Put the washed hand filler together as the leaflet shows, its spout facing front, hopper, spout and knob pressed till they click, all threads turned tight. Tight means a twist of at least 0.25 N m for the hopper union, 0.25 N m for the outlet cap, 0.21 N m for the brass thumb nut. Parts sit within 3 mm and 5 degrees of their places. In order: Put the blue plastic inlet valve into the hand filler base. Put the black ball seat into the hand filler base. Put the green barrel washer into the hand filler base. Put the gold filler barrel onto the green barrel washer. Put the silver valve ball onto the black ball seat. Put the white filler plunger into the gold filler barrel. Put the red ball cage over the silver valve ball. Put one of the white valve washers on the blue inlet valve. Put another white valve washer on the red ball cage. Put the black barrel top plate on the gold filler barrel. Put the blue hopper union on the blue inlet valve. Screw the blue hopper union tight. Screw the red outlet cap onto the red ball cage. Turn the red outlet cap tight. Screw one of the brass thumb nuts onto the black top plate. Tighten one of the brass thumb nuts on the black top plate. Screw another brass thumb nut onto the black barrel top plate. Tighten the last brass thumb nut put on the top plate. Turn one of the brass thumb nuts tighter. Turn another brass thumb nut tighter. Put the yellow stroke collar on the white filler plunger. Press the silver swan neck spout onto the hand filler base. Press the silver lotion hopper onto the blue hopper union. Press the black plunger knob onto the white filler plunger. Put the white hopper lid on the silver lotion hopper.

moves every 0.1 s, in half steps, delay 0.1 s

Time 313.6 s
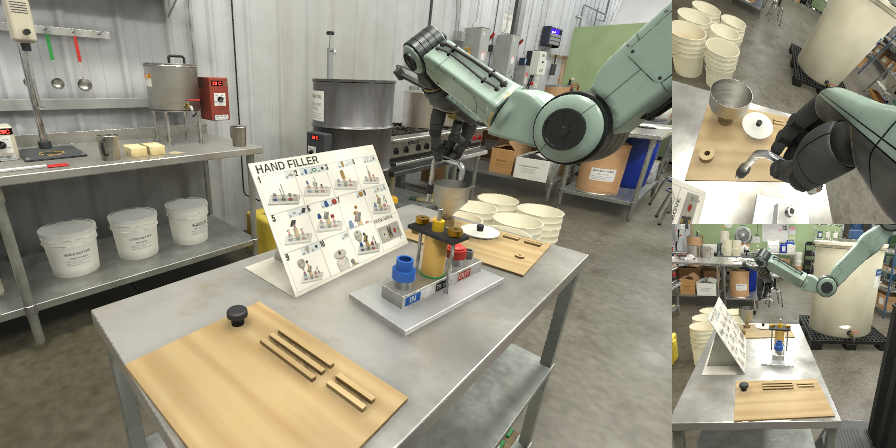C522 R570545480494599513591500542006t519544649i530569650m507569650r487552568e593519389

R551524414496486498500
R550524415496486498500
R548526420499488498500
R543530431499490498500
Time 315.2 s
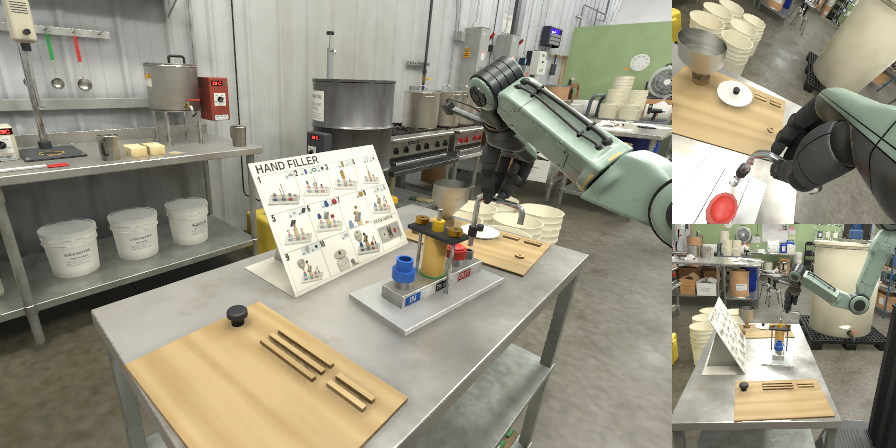C522 R589560449494599510581500558006t519544649i530569650m507569650r487552568e615536357

R500510500
R500512500
R500512500
R500510500
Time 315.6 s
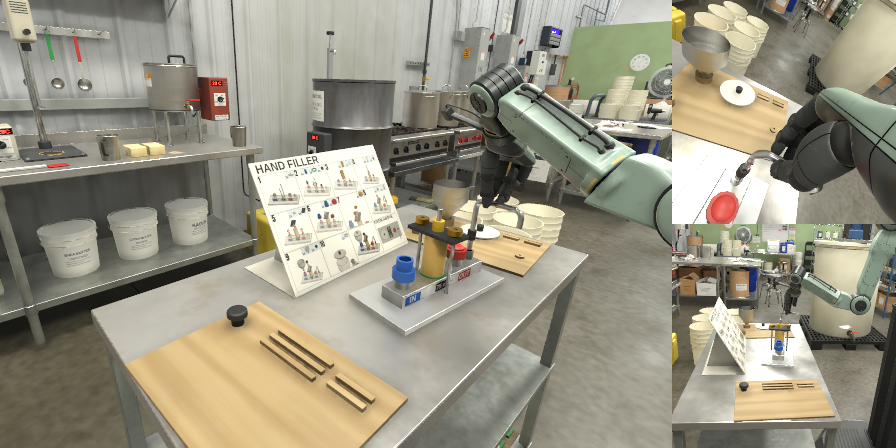C522 R589562449494599510580499560006t519544649i530569650m507569650r487552568e616537356

R499510498
R501510497
R502510499
R500510500
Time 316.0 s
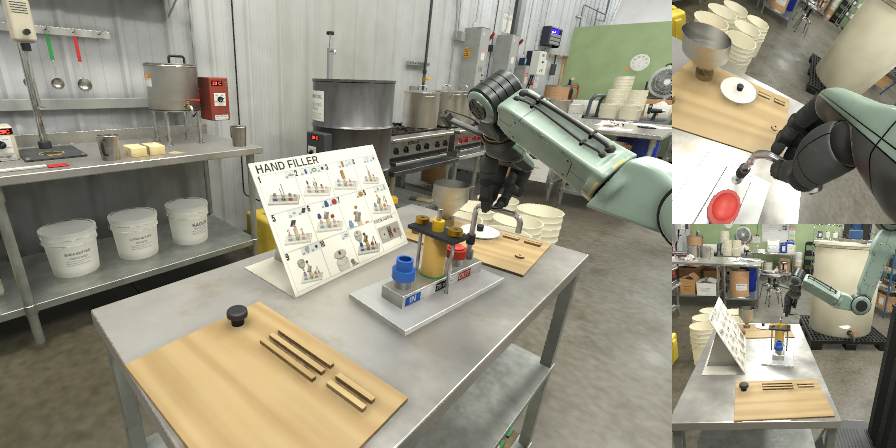C522 R589565449494599510580499560006t519544649i530569650m507569650r487552568e617537355

R500508500
R500504500
hold
hold
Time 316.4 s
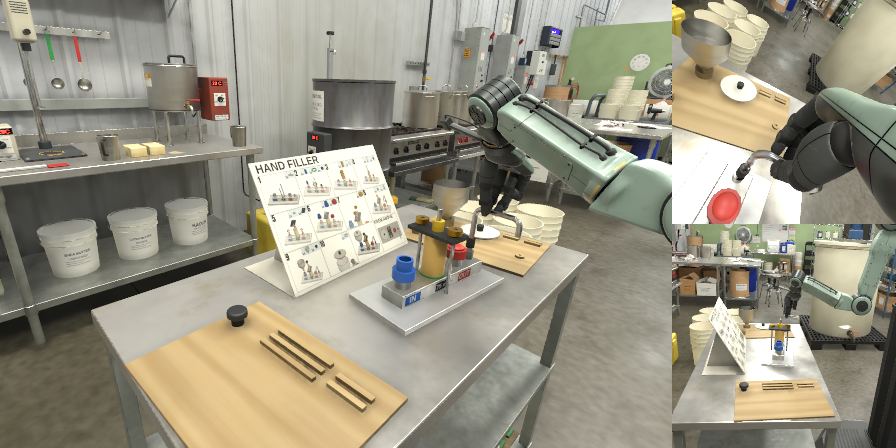C522 R589567449494599510580499559006t519544649i530569650m507569650r487552568e617537355

R498504501500496500500
R497508502500492500500
R498508504
R498510501
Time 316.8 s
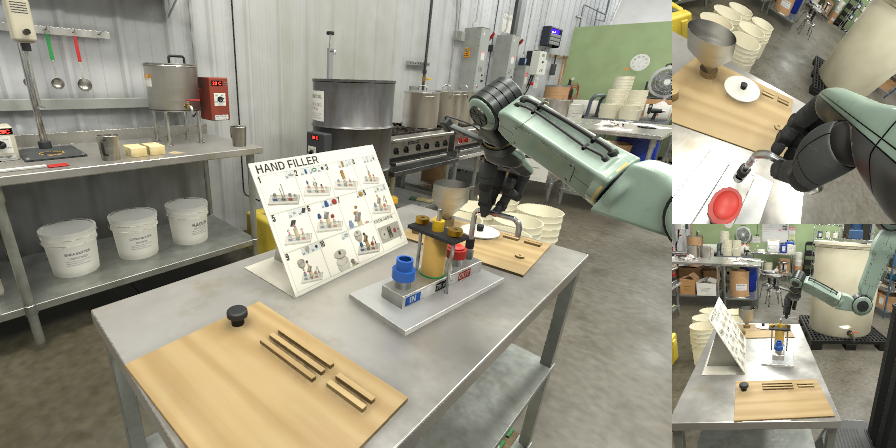C522 R589567450493599510578499562006t519544649i530569650m507569649r487552568e617537354

R497512502
R497516502
R497518502
R497520502499500498500t502520493m500492497
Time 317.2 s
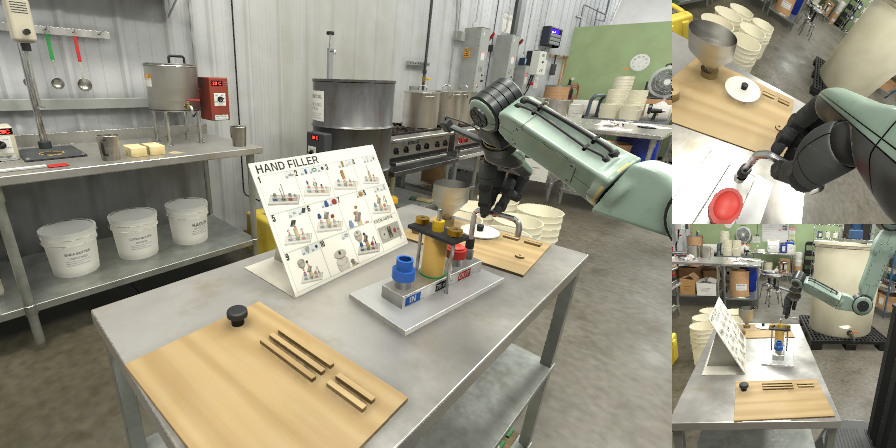C522 R589568450493599510578499562006t518543648i530568649m507569649r487552568e617537354

hold
R495518503t503521493m500491496
hold
hold
R498508501t502510497i500495499m500495499
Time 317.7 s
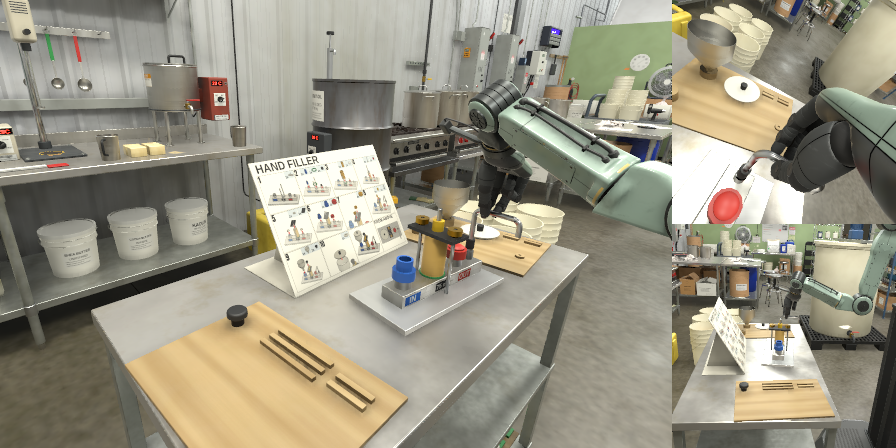C522 R589568450494599511579498562006t518544648i530568649m508569649r487552568e617537354

R500502500500498500500t499500500i500499500m500500501
R498502501t499499500i499500500m499500500
R498502501i499501499m500501499
Rt500500499m500501499
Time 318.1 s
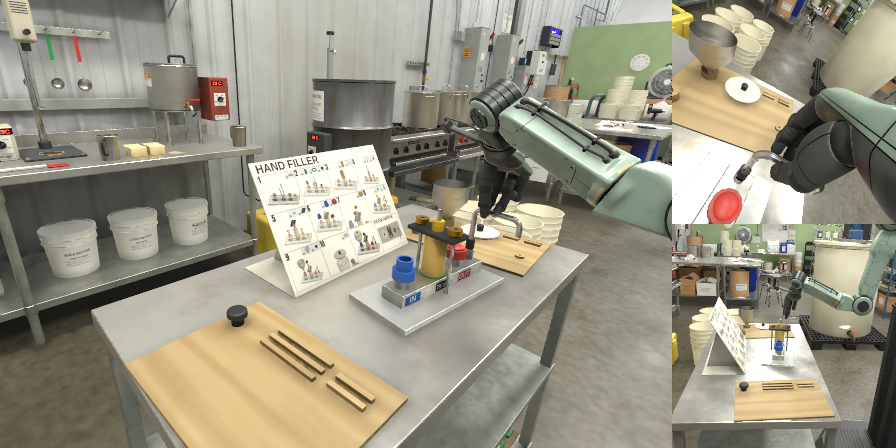C522 R589568450494599511578498563010t518542649i530570650m508570650r487552568e618537353

Rt501499500i500501500
Rt501495500i500505500m500505500r500500501
R500498500t501491500i501510500m500508500r500498505
R500482500t501489500i501511500m500511500r500499506
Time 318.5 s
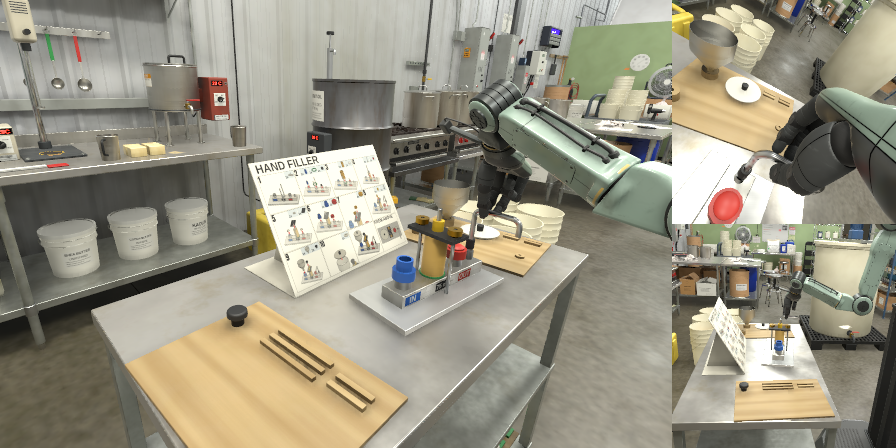C522 R588568450494599510578498563016t519538649i530574649m508574649r487552568e618537354

R501464502t501489500i501511500m500511500r500499506
R497446511500498500500t500489500i500510500m500511500r500499506
R494440525500494500500t500489500i500511500m500511500r500498505
R488454554497486499500t500489500i500511500m500511500r500498504
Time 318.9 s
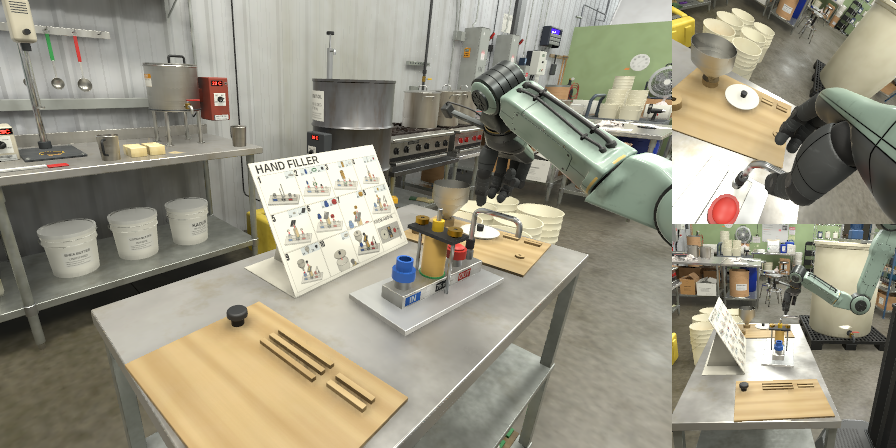C522 R588559452493599511577498564045t519525649i531588649m508588649r487550577e616537356

R481474581496478498500t500489500i500511500m500511500
R482490595496474498500t500489500i500511500m500511500
R484500598499474498500t500489500i500511500m500510500
R488502598499474498500t500489500i500510500m500510500
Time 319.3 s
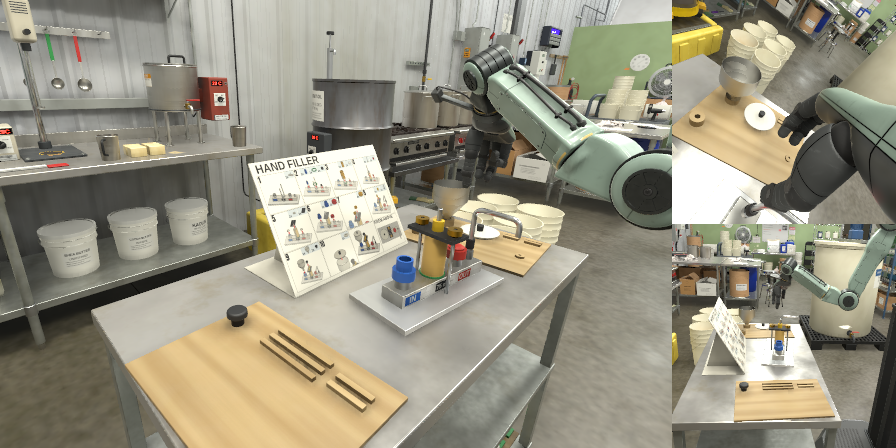C522 R584554469494600506565499576073t519511649i531603650m508603649r487548580e610533369

R492502596499472498500t500489500i500510500m500511500
R497502597501472497500t500489500i500510500m500511500
R501504599501472497500t500489500i500511500m500511500
R504504597501472497500t501490499m500510500
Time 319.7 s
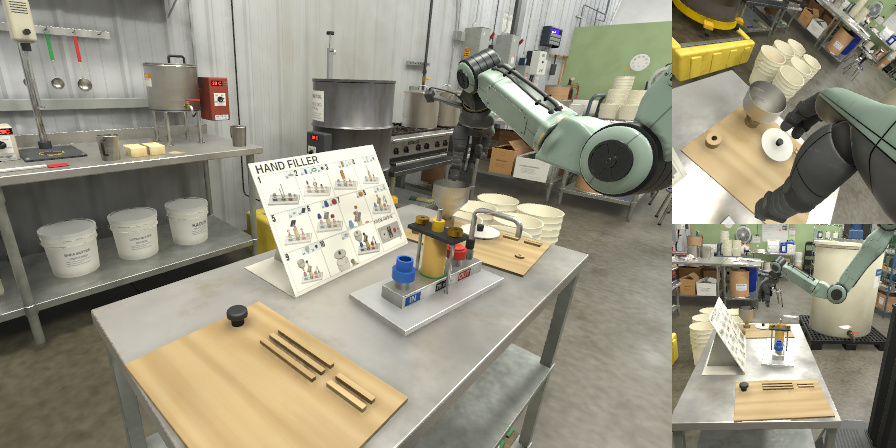C522 R583554490495600503548500588102t519496649i531617650m508617650r487548580e607527384

R509504597502472499500t501493498m500507500
R515504596502472499500t500496499i500504499
R519502595501470497500
R525502592501472497500i500502500
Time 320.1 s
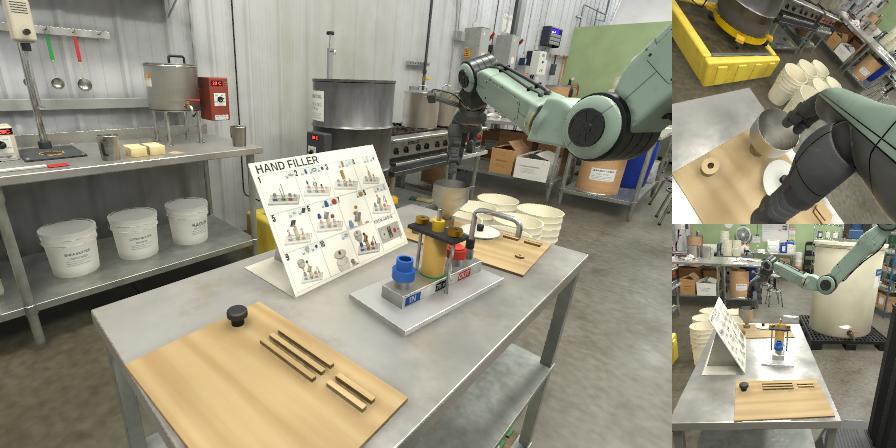C522 R585555512497600500528500596115t519487647i531624649m508625650r487548580e608518399

R527504589502474499500
R528504579502474499500
R528504567503478498500
R522508550503484498500
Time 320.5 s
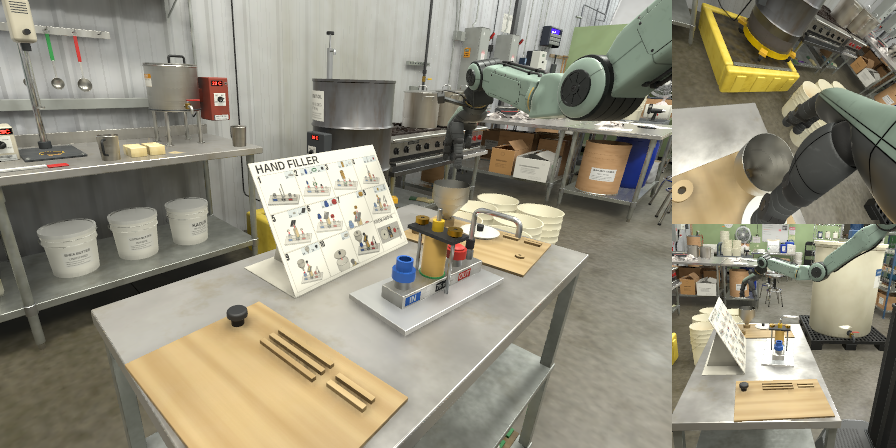C522 R591556531499600499508501600115t519487647i531625649m508625650r487548580e611504415

R517514532502488499500
R507512517
hold
hold
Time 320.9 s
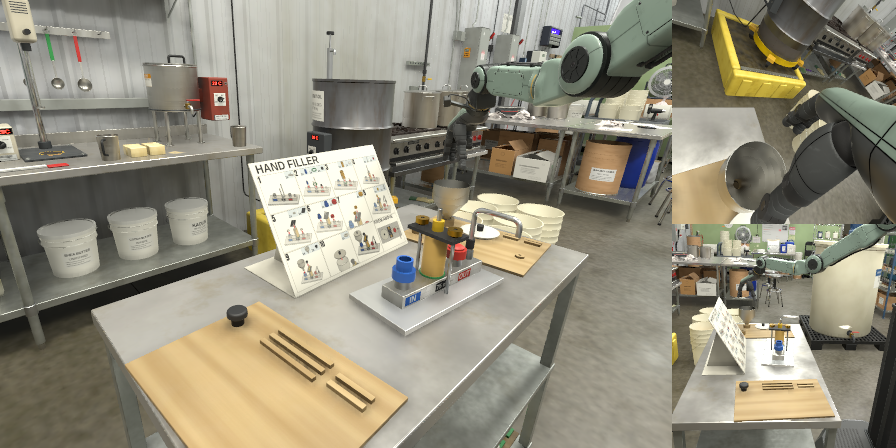C522 R594558537500600499500501600115t519487647i531625649m508625650r487548580e613495423

hold
hold
R500502500
R500510500e502510499
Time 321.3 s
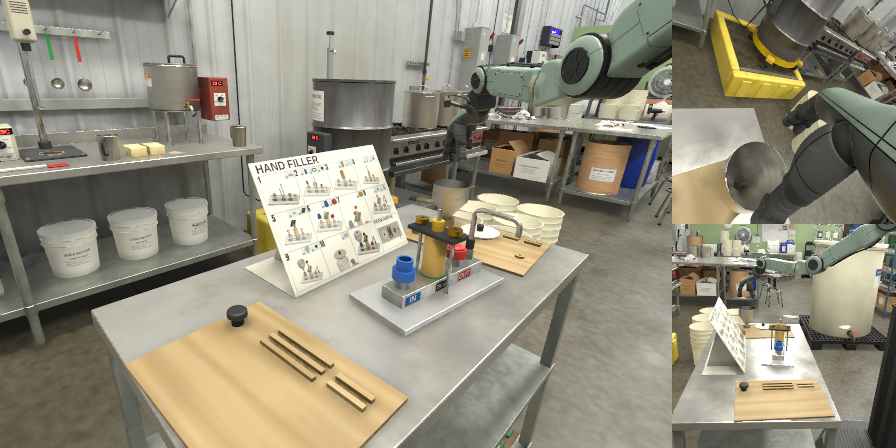C522 R594558537500600500500500600115t519487647i531625649m508625650r487548580e613495422

R500526500e502528499
R500540500e502542499
R500546500e500546500
R500542500e500544500
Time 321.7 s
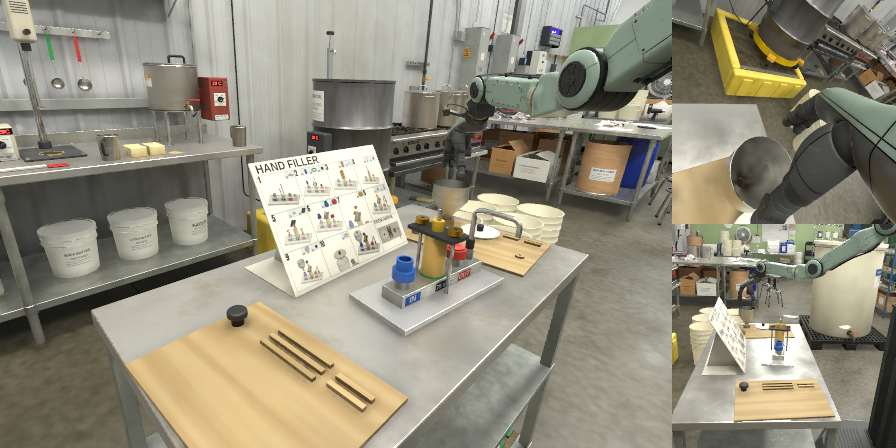C522 R594565537500600500500500600115t519487647i531625649m508625650r487548580e613501422

R500532500e500536500
R500516500e500520500
Re500504500
hold
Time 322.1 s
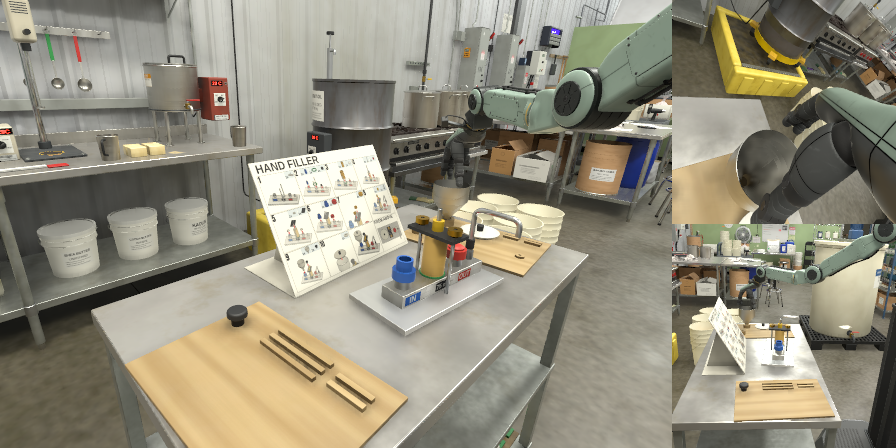C522 R594571537500600500500500600115t519487647i531625649m508625650r487548580e613508422

hold
hold
R500522500
R500540500
